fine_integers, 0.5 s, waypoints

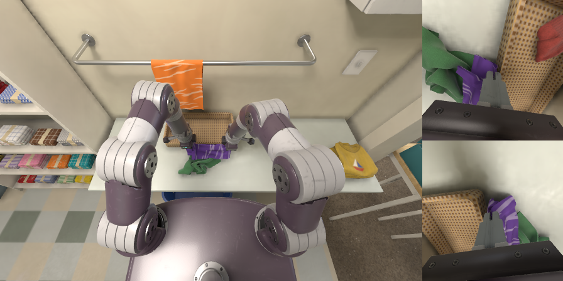R 478 -91 96, 25 6 -97, -97 0 -25, 3. L 485 114 101, 27 -5 -96, 96 0 27, 2. Base. Head 0 57. Camera 13 0 877, 54 0 -84, 0 -100 0
47762,-9083,9576,-20737,20502,-2048,274,48501,11397,10095,20578,20545,2280,234,0,0,0,17,10014

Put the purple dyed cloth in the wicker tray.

59282,-9058,7060,-19773,19410,-3483,333,59887,11473,7585,19606,19498,3784,304,-4,-20,0,13,10012
